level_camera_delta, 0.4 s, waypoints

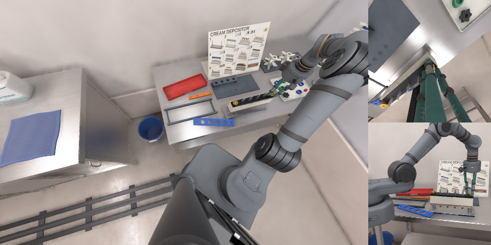R 531 621 432, 0 100 0, 96 0 27, 28. Base. Camera 766, 0 93 36, 100 0 0

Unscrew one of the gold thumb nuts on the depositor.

R500500500500398500487 B500500500
